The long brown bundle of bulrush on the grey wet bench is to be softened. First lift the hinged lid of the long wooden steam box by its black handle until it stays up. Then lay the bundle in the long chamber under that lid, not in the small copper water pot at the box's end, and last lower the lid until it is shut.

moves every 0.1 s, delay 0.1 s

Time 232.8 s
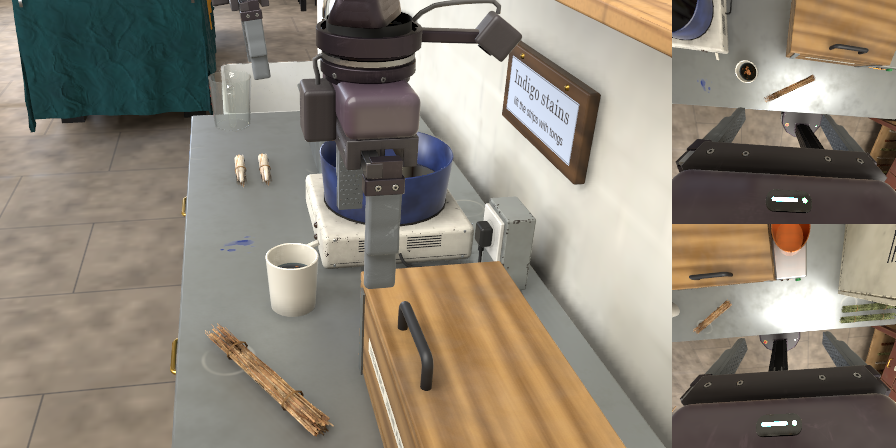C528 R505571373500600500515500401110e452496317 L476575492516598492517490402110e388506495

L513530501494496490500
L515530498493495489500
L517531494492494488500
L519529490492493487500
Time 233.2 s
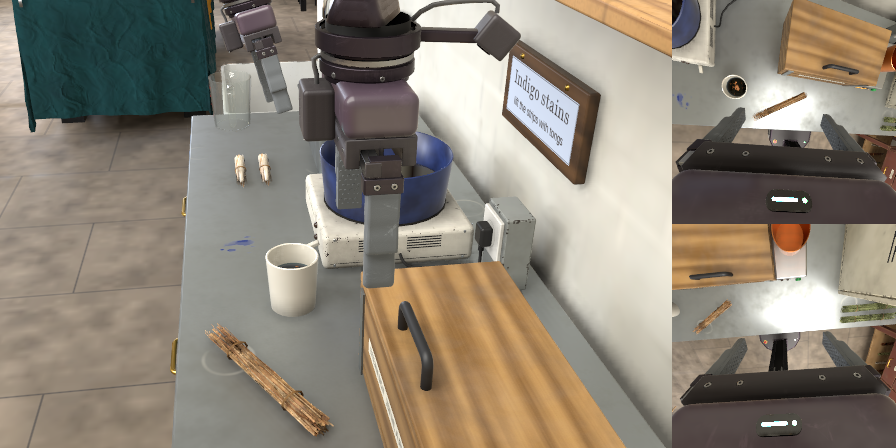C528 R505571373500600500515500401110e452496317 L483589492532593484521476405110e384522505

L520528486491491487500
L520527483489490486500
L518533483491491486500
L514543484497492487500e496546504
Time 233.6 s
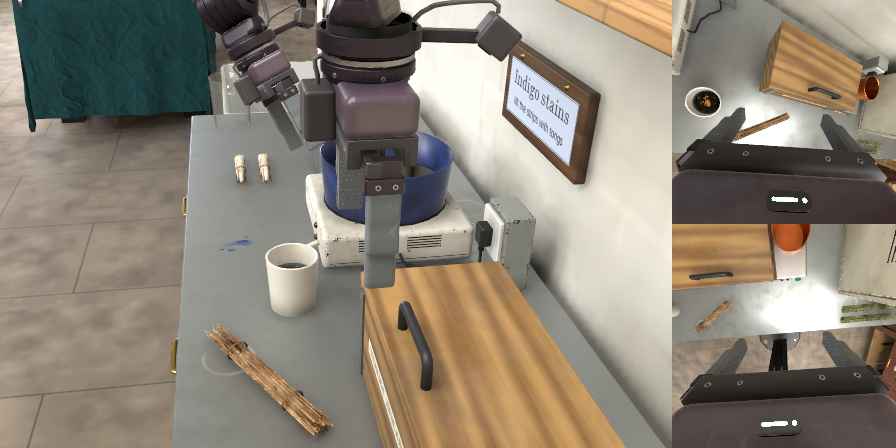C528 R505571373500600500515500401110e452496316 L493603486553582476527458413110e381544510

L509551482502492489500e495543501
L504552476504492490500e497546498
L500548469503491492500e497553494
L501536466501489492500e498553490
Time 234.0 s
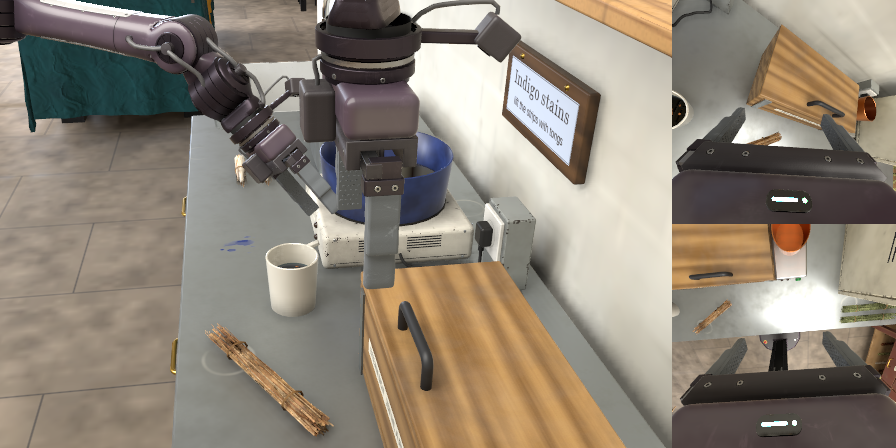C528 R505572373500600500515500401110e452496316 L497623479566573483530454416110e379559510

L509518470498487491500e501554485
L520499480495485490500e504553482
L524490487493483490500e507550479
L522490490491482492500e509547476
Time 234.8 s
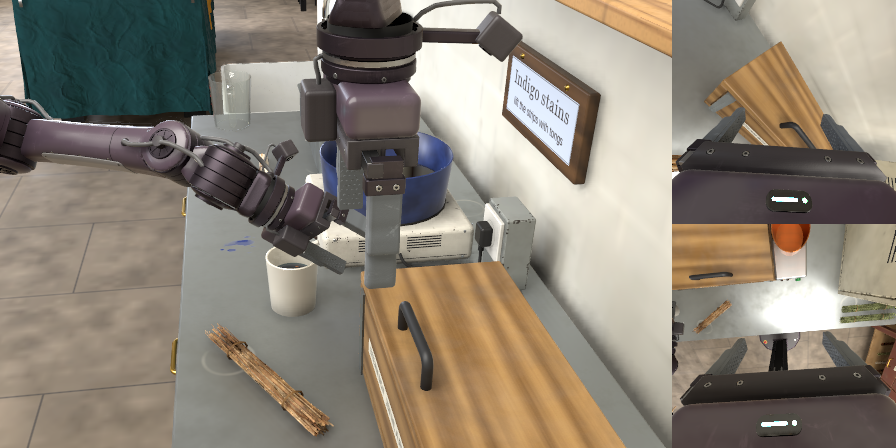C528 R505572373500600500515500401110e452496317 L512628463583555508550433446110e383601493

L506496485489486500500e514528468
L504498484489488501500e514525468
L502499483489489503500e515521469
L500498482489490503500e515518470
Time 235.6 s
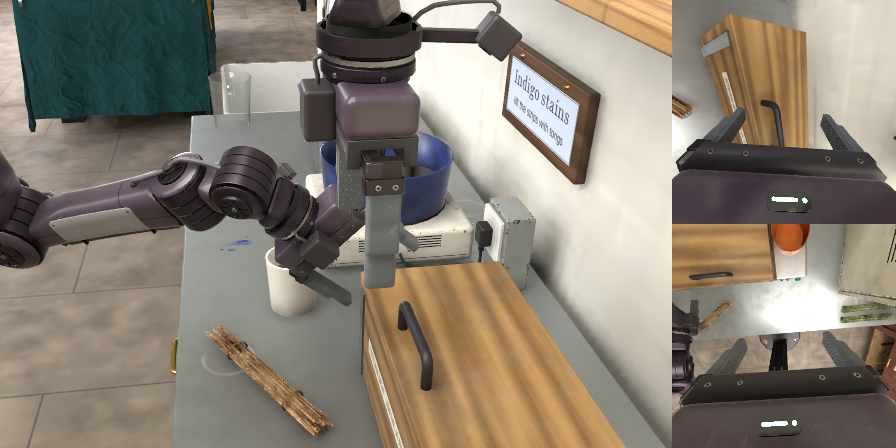C528 R505571373500600500515500401110e452496317 L515626447573567516568427495110e394621463

L497499483492496504500e511506479
L497498485494497503500e509505482
L498498487495498502500e508503485
L497499489495498502500
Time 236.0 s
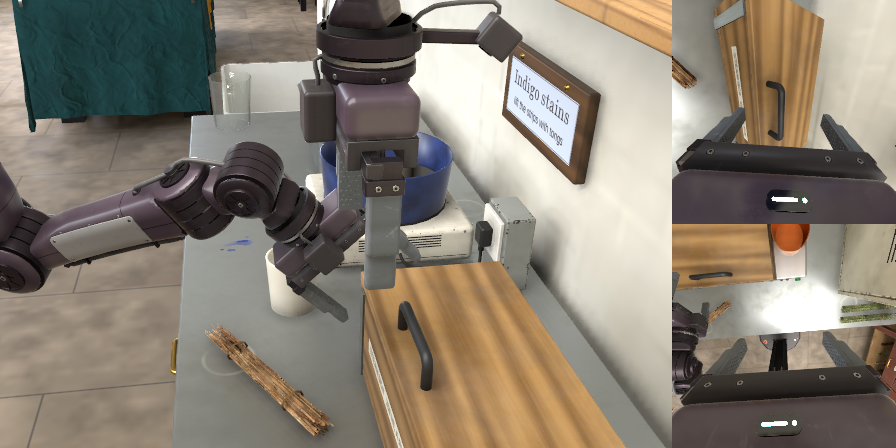C528 R505572373500600500515500401110e452496317 L514626441568572513572431506110e397623457

L497499492497498502500
L498499495498499501500
hold
hold
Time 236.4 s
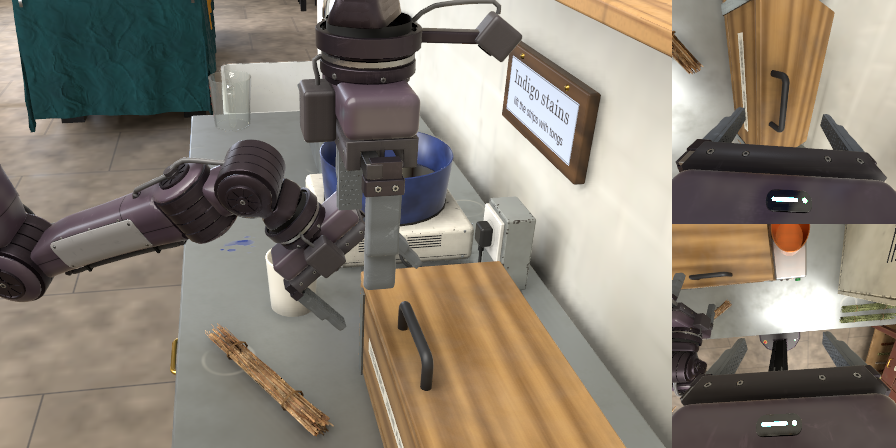C528 R505571372500600500515500401110e452496317 L514626437566574511573433512110e398624454

hold
hold
L498499499
hold
L498499499
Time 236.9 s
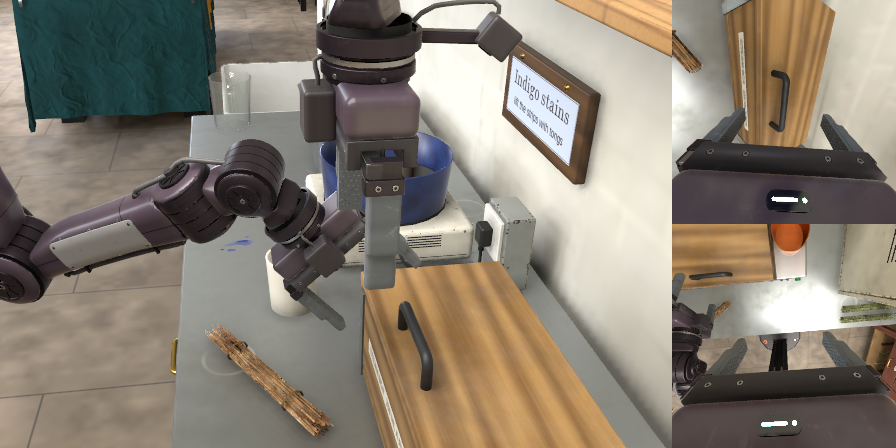C528 R505571373500600500515500401110e452496317 L514626437566574510573433512110e398624454

hold
hold
L504505503500500500460
L509510506500500500460
L511512506500500500460
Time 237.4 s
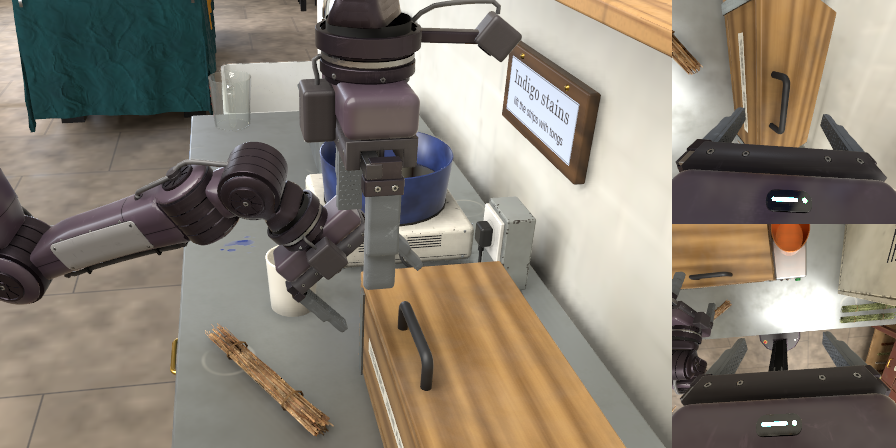C528 R505571373500600500515500401110e452496317 L515628438566574510573433512110e398624453

L511512505
L511512506500500500460
L510512506500500500460
L511512504500500499467
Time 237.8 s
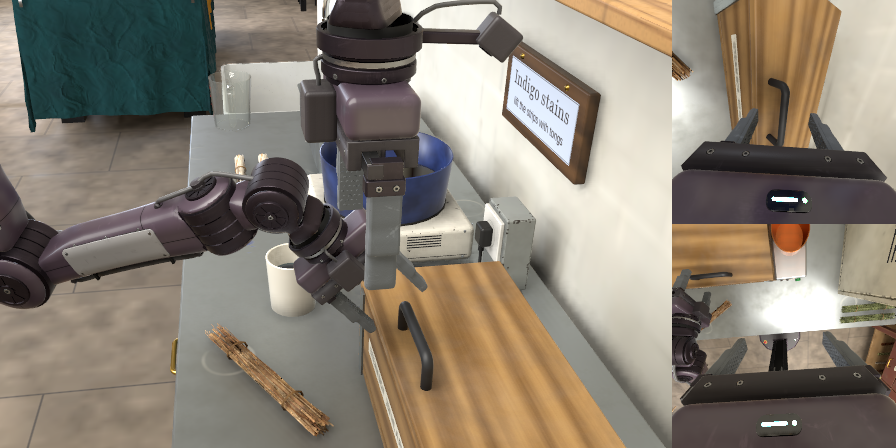C528 R505572373500600500515500401110e452496317 L521634441566575510574434512066e400624451

L511513502
L511513501
L509511501
L505506500
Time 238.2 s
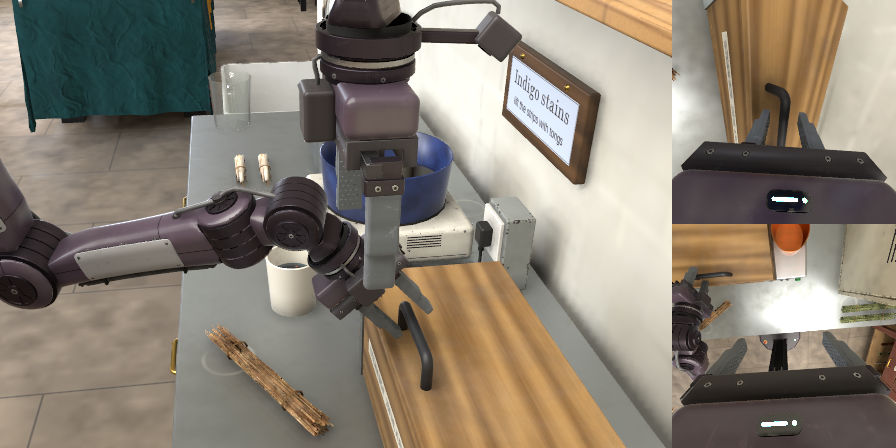C528 R505571373500600500515500401110e452496317 L527640442566574510573433512040e403624450

hold
hold
L498499500500501500471
hold
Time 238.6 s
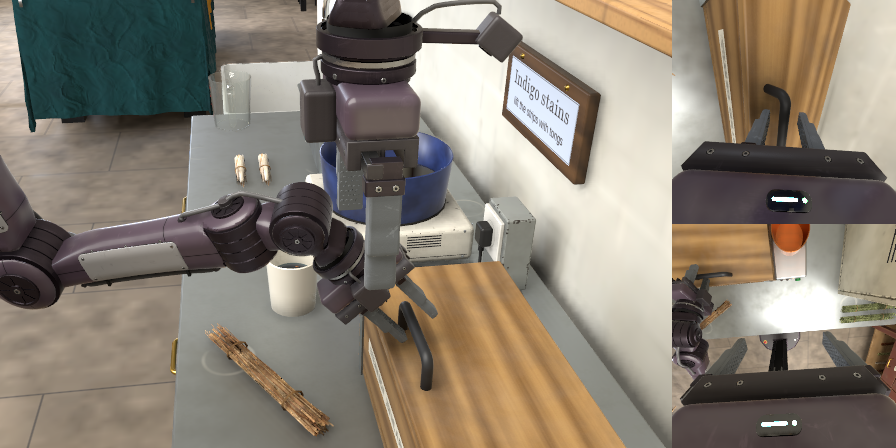C528 R505571373500600500515500401110e452496317 L527641442566574510573433512040e404624450

hold
hold
hold
hold
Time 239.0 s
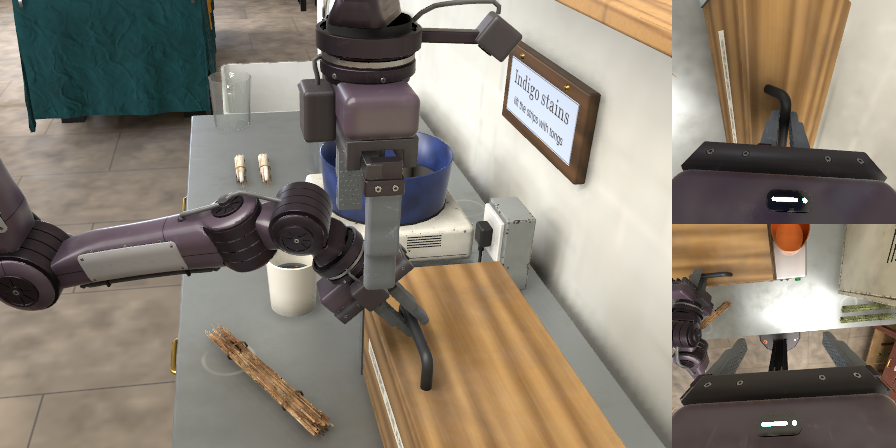C528 R505571373500600500515500401110e452496317 L527641442566574510574433511014e404624450

L499498500500499500500
L499498500500499500496
hold
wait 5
L502486500
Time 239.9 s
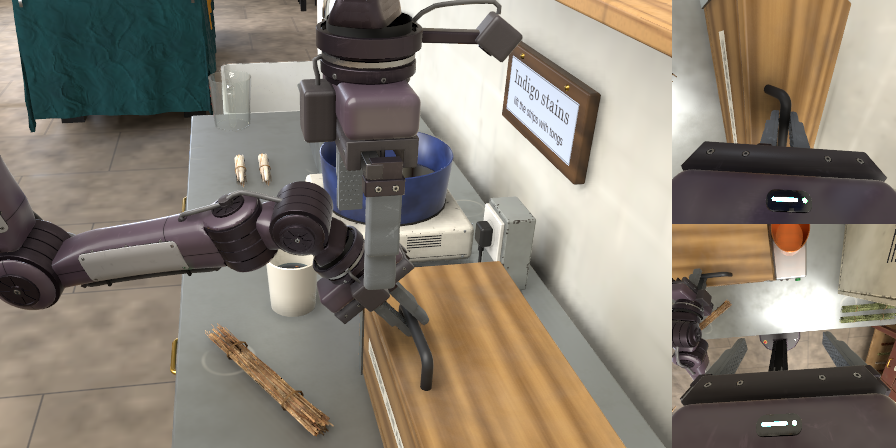C528 R505571373500600500515500401110e452496317 L527641442566575510574433511014e404624450

L507473501
L513463502
L518459503
L524458504
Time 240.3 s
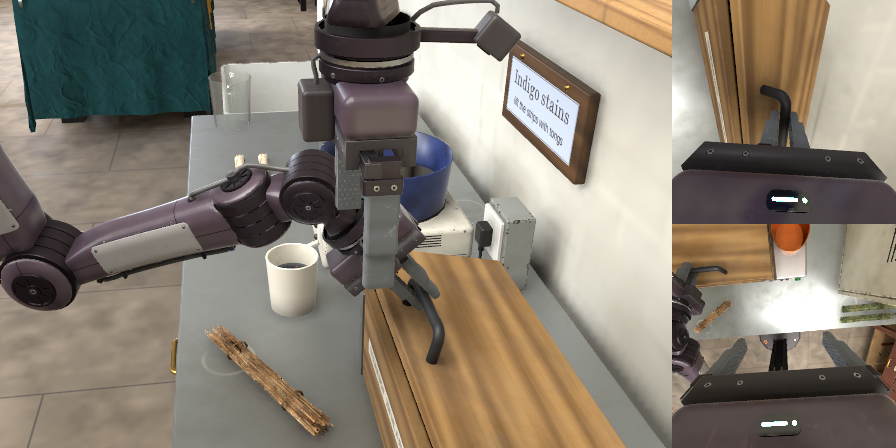C528 R505571372500600500515500401110e452496317 L531629443566575510574434511014e409623448

L529460504
L533464505500499500500
L536468506499499502500
L538472506499499505500
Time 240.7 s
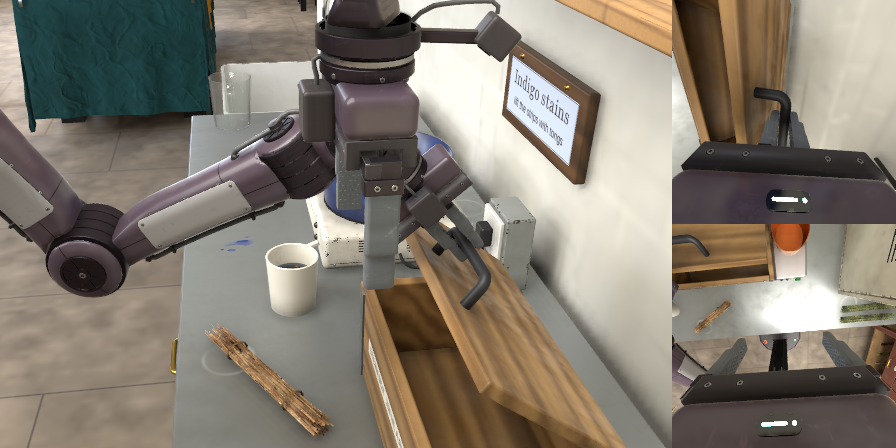C528 R505571373500600500515500401110e452496317 L544613445565576510575435511014e426615445

L539477506499499507500
L539482506499499507500
L538487506498499506500
L533491505498499505500
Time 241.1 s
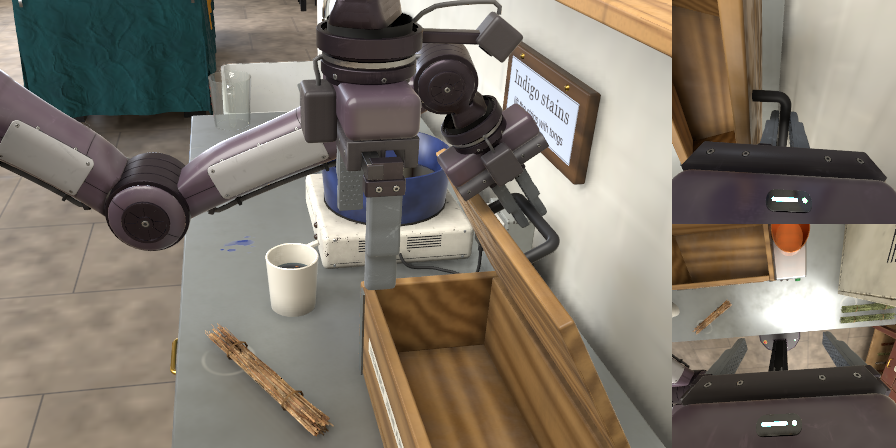C528 R505572373500600500515500401110e452496317 L564603448554584508583445512014e450592442

L529494504499499505500
L524496503500499503500
L517497502500499502510
L508497501500499501507
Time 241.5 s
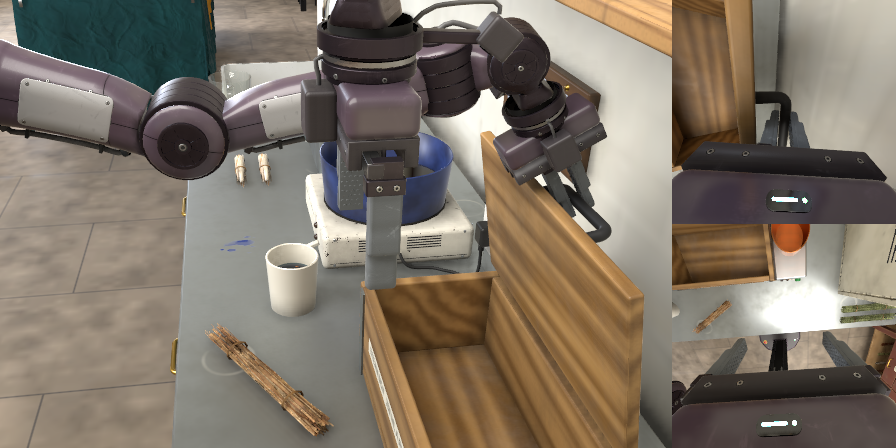C528 R506572373500600500515500401110e452496316 L575603450548587507586451513014e458574442

hold
hold
hold
hold
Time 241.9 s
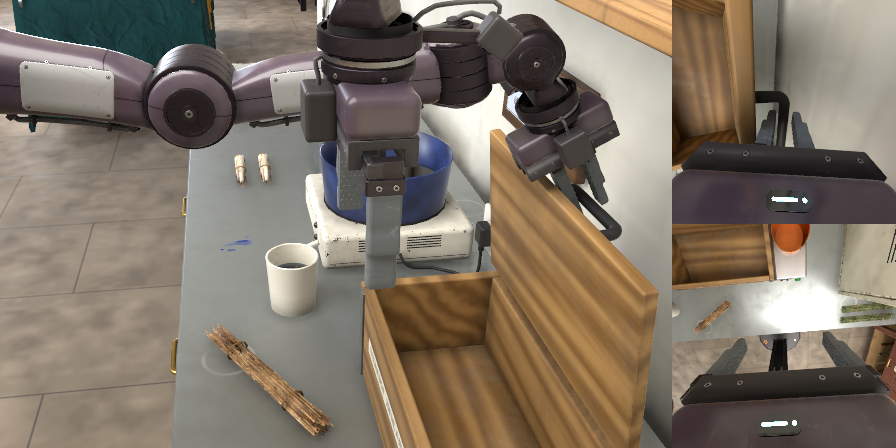C528 R505571373500600500515500401110e452496316 L578602450548587508586452513021e460565441

hold
hold
hold
hold
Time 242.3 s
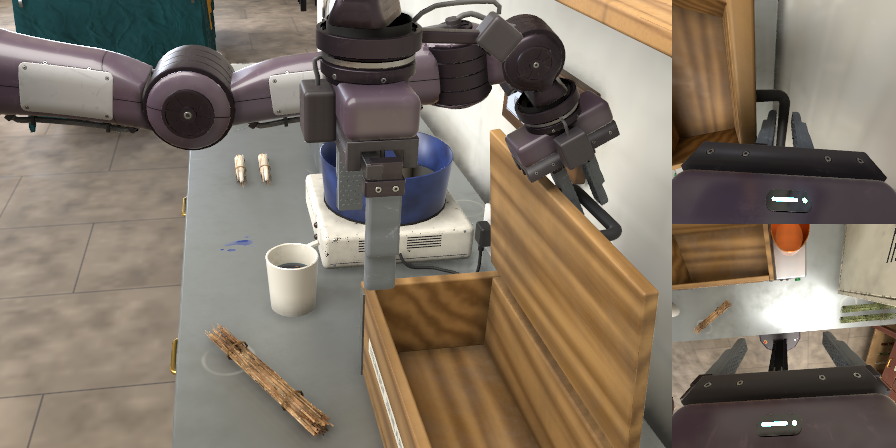C528 R505572372500600500515500401110e452496316 L578602450548587508586452513021e460565441

hold
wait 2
L492492499500500499500
L488484499500500498500
L488479499501500494500
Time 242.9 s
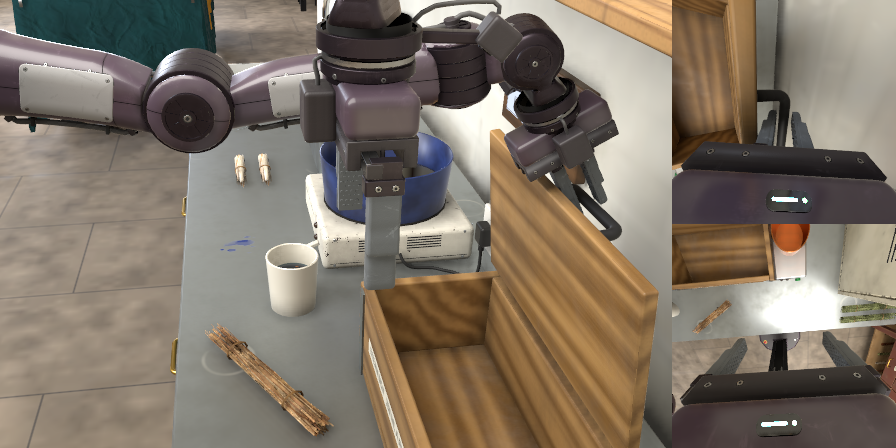C528 R505572372500600500515500401110e452496316 L576600450549587508586451513021e459571442

L488476499501500490500
L482476498502500487500e485536506
L475478496502500486506e481539507
L466485495502500489500
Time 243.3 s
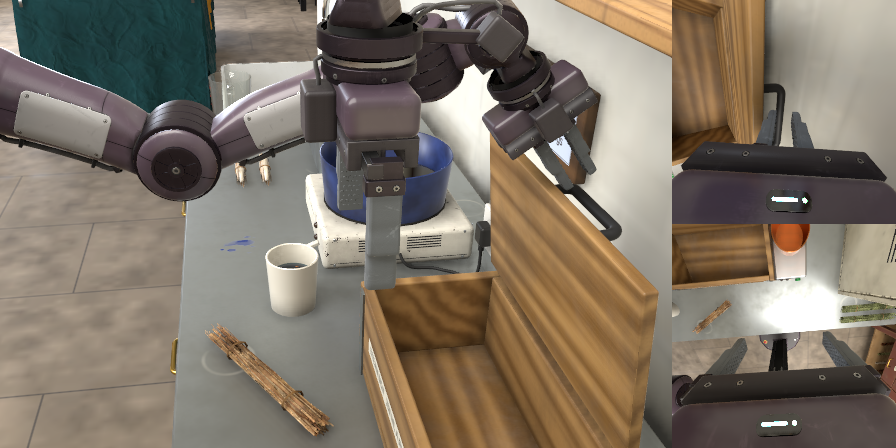C528 R505571372500600500515500401110e452496316 L571591449560579509578439512021e454584443

L458493494501500493513
L454501497500500496500
L453508501500499499514
L454516507499497502500
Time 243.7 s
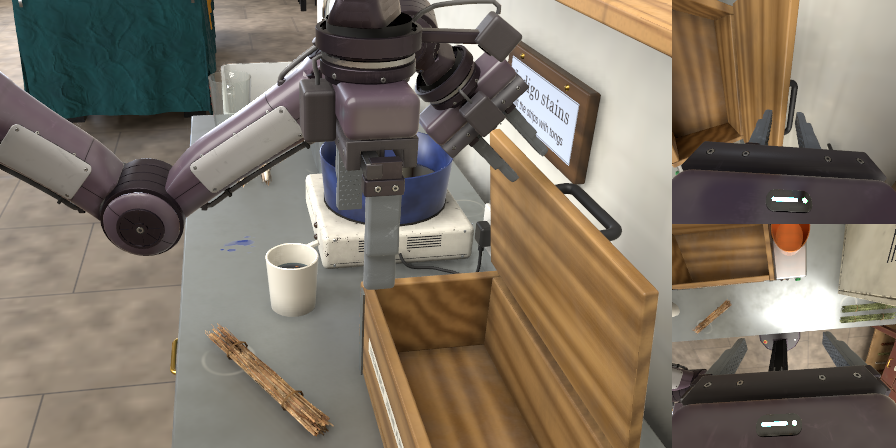C528 R505571372500600500515500401110e452496316 L554587447570571511570429511034e442602444

L455522513498497504506
L456525516498497505500
L457526515498497505506
L457526515498496505500
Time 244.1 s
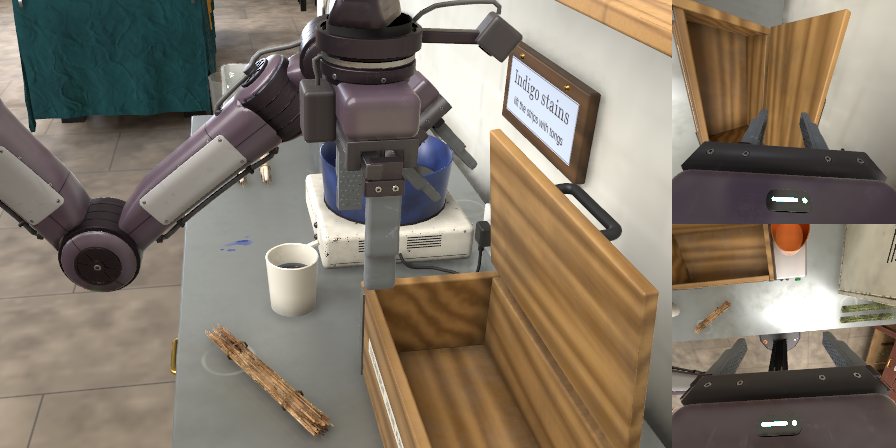C528 R505571373500600500515500401110e452496316 L534596452567574512572432516046e428614444

L456526515498496506507
L456525515498497506500
L457526514498497505505e470513486
L458529514497496506500e470511486
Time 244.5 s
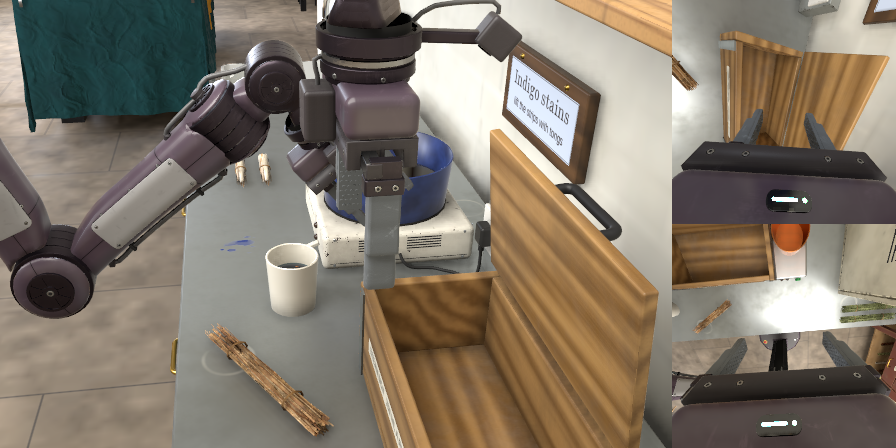C528 R505571373500600500515500401110e452496317 L512609460560579513576439522064e408624439

L459532514497495508504e471508489
L462535513497494509500e473505493
L465538511496493510500e475504495
L469541509495492511500e479502498
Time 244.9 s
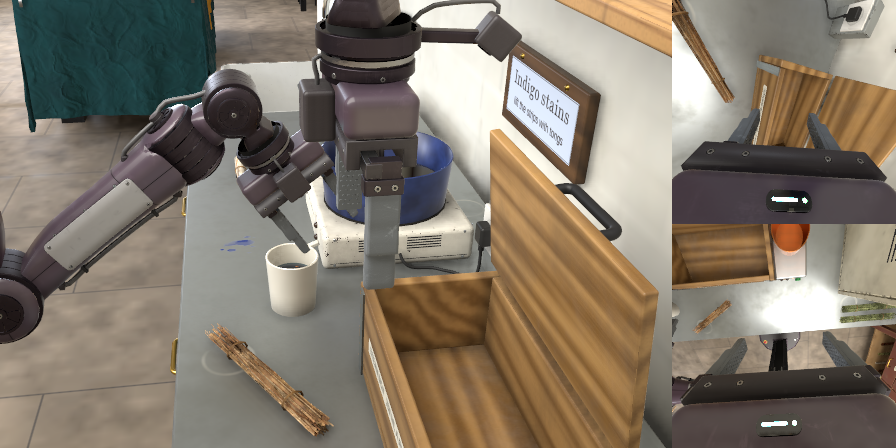C528 R505571373500600500515500401110e452496317 L495624466549586513581450531068e395627434

L472544508494492513500e484501502
L476545506494491514500e489501505
L480545504494491513500
L482544503494491513500
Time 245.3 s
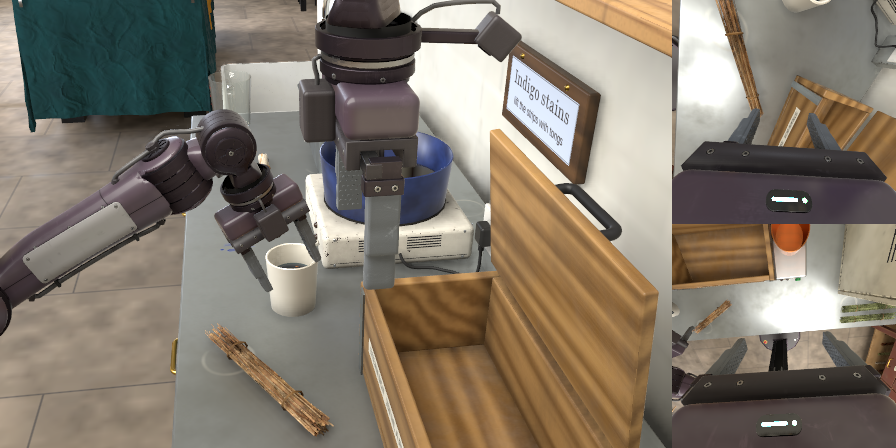C528 R505572373500600500515500401110e453496317 L484643469530595510583469546068e389627435

L482543503494491514500
L483541503494491513500
L484538502495492512500
L487530501496494509500
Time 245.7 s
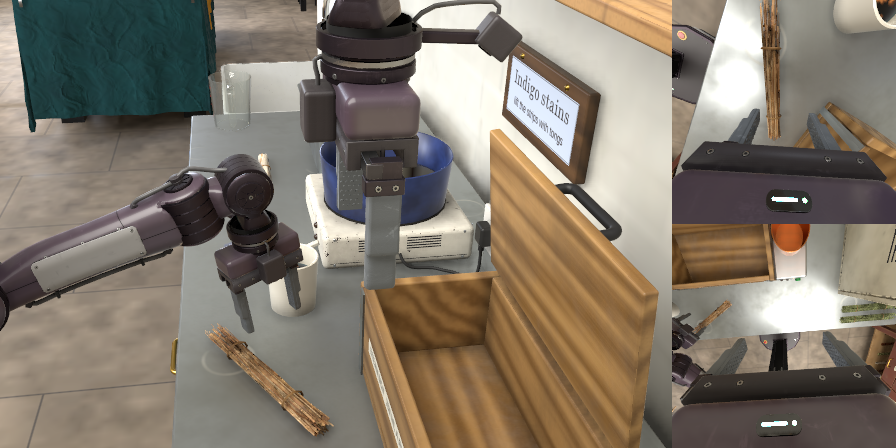C528 R505572373500600500515500401110e452496317 L476663471509600503580491559068e389627437

L491520501497495506500
L495510500499497504500
hold
hold
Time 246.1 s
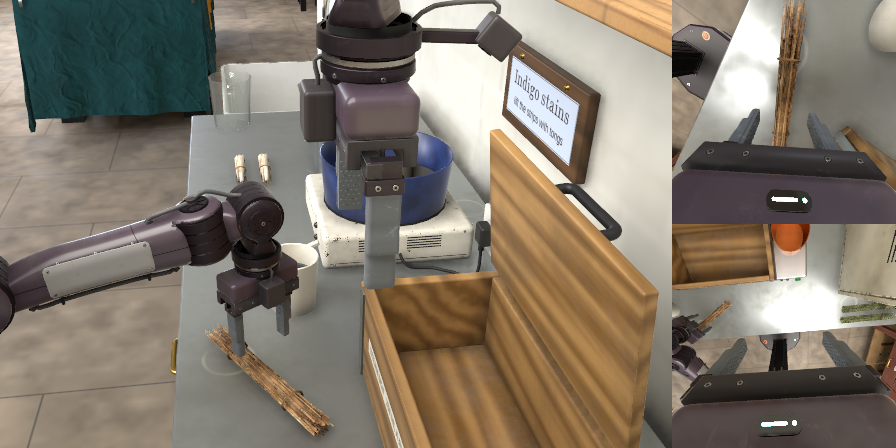C528 R505571373500600500515500401110e452496317 L473671472500600500577500564068e390627438

L499499499
hold
R499501499 L499501499
R499507499e501508502 L499506499e503507499
R498515499e501517502 L499514499e503516499
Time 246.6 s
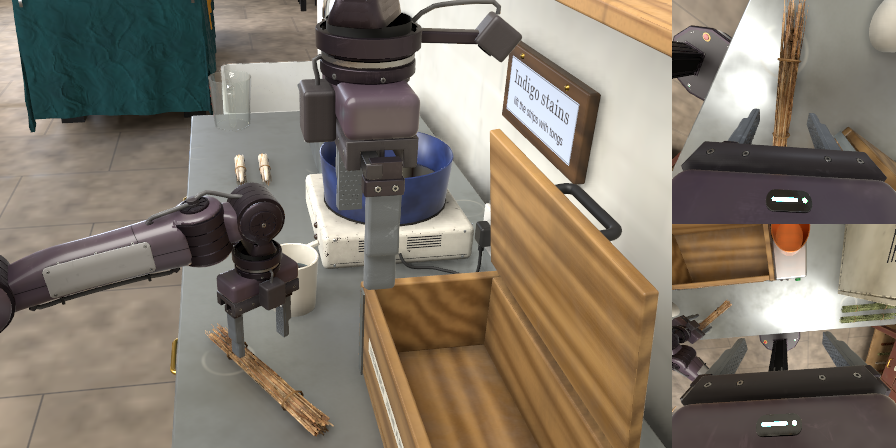C528 R505572373500600500515500401110e453496317 L473671472500600500577500564068e389627438

R498521499e502522502 L499521500e502521500
R499524499e503523501 L499524500e502521501
R499523499e503523501 L499523499e502520501
R499521499e502522502 L499521499e502520501
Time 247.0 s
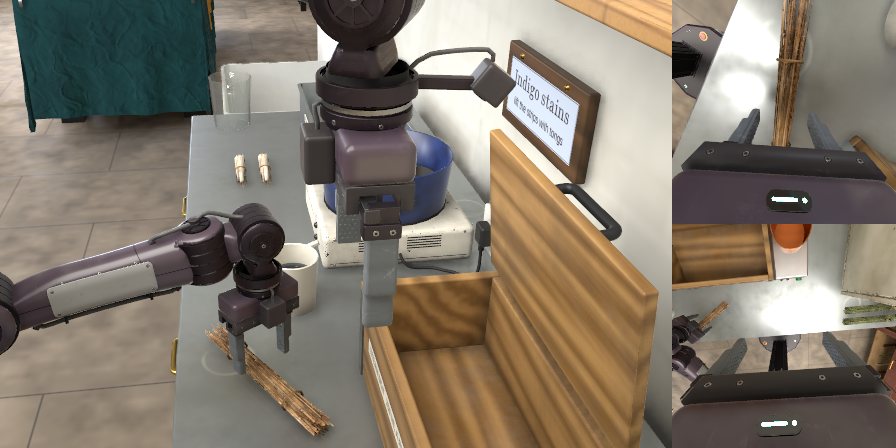C528 R505581373500600500515500401110e453504316 L473680472500600500577500564068e389635437

R498518499e500520503 L499517499e502520501
R498512499e498517504 L499511500e503519502
L499504500e503510502
Le502502501
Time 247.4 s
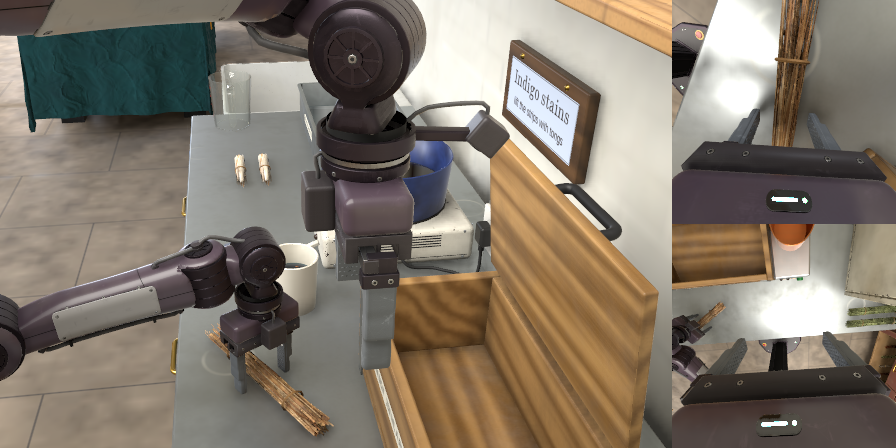C528 R505589372500600500515500401110e453513316 L473688472500600500577500564068e390644437

hold
L499500499
hold
L499499499500500500460
L499499499500500500460
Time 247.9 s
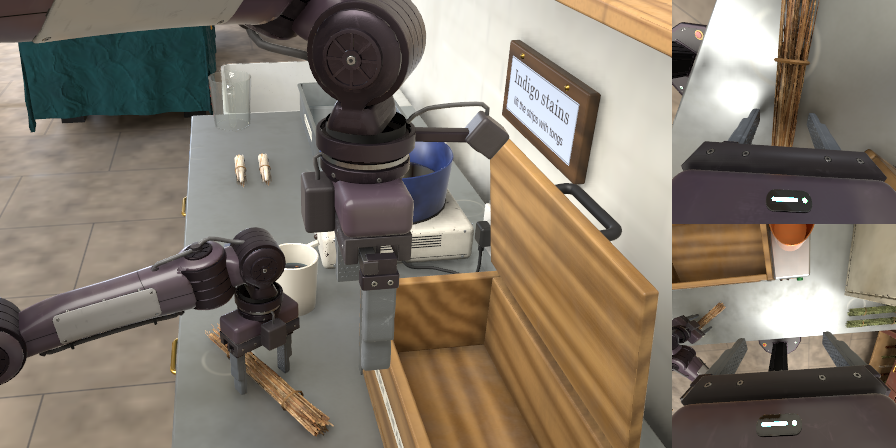C528 R505589372500600500515500401110e452513317 L473688472500600500577500564068e390645437

L499500500500500500460
L499500500
L499499499500500499464
L499499499
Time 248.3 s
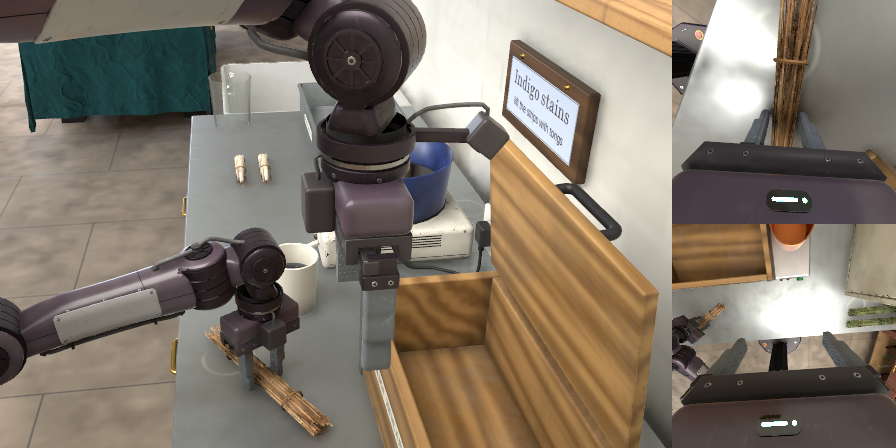C528 R505589373500600500515500401110e452513317 L473688472500600500577500564039e390645437

hold
hold
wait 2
L500485500501500498500
L502470500503501496500
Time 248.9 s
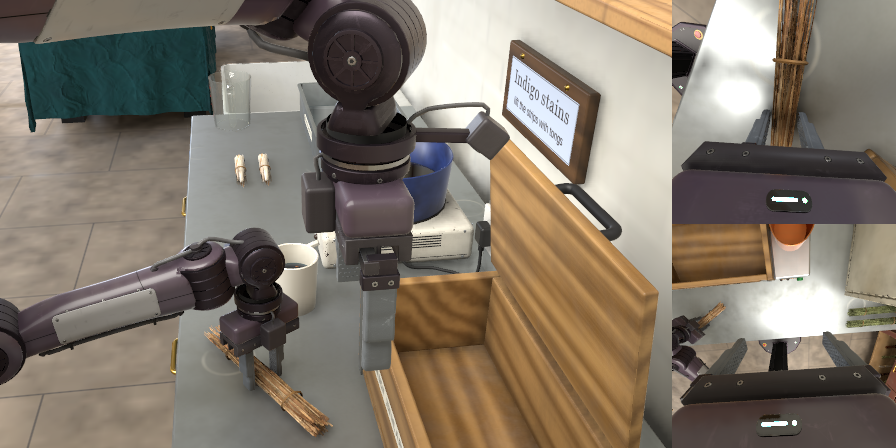C528 R505589373500600500515500401110e452513317 L473688472500600500577500564039e389645437

L505459498504506494500
L509452496504510492500
L513448495505512491500
L515448494505513491500
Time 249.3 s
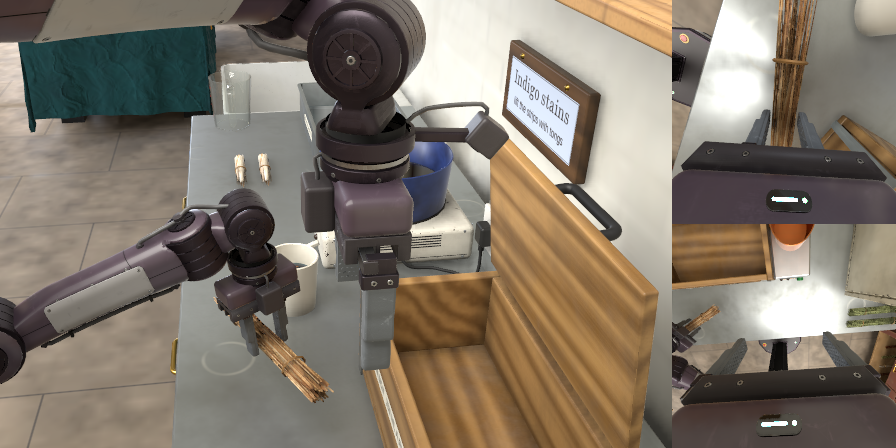C528 R505589373500600500515500401110e452513317 L477669471512599506583487555039e389645437

L517449494505514491500
L520452492505514492500
L528460487504512494500
L536470483502511496500
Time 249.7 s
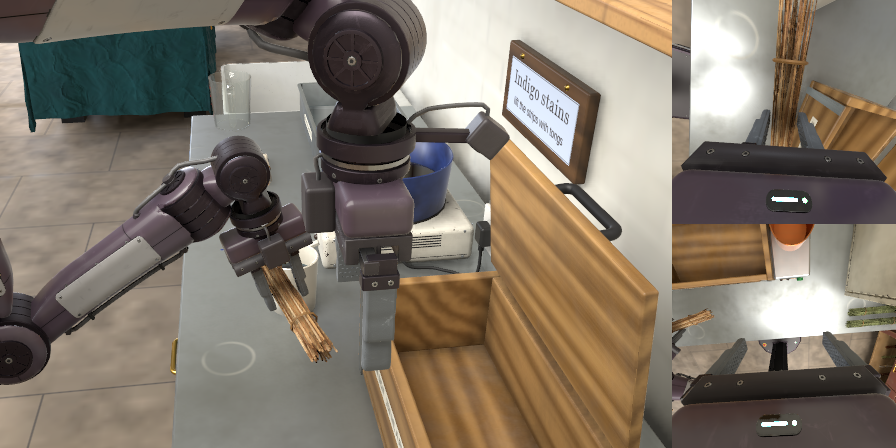C528 R505589373500600500515500401110e452513317 L486647467526596510590472535039e397644438

L542482480501508498500
L546492477500505500500
L546497477500504501500
L546499477499504502500
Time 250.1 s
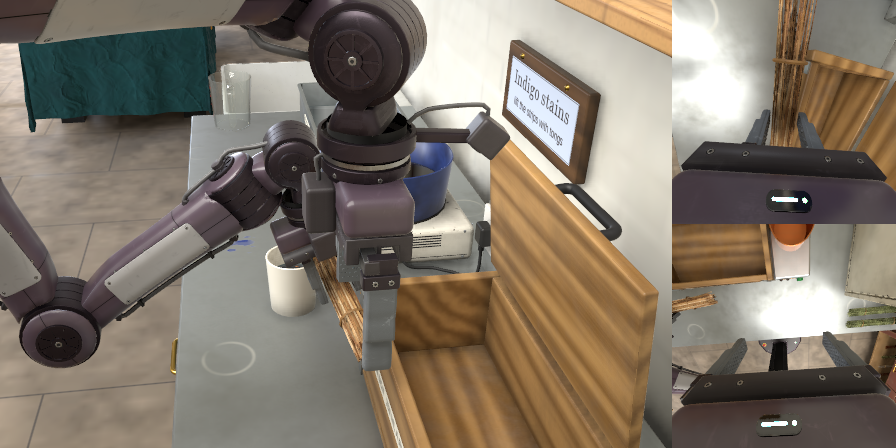C528 R506589373500600500515500401110e452513317 L508640457527596508593472523039e418638441

L546499477499504502500
L546499476499504501500
L545500477499504501500
L543500478499504501500
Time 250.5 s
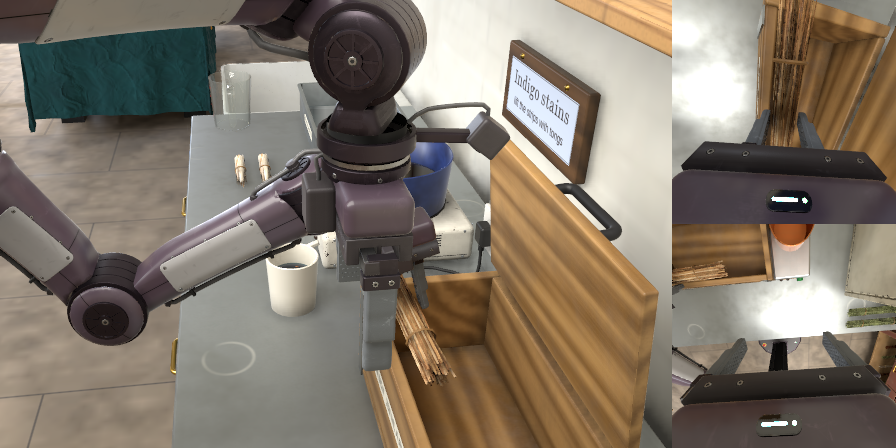C528 R505589372500600500515500401110e452513317 L526640448524597505595475519039e430630441

L535499482499503501500
L525499487
L512499492500501500500
hold
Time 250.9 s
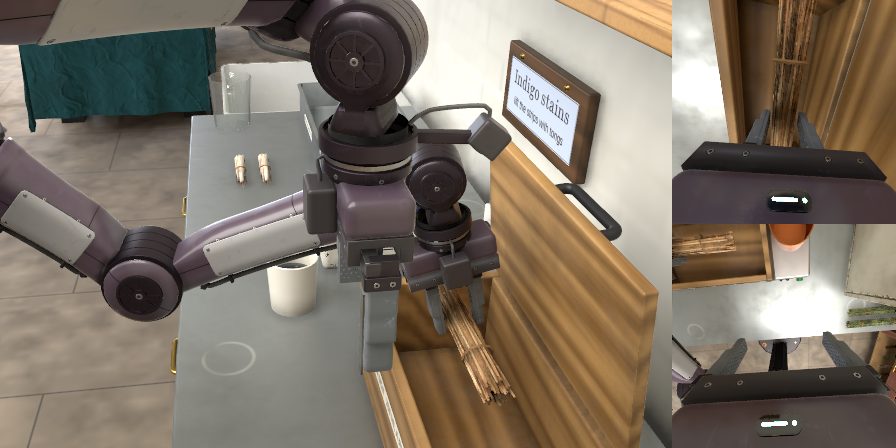C528 R506589372500600500515500401110e452513316 L541640441522597504596477515039e442620439

hold
hold
hold
L499500500
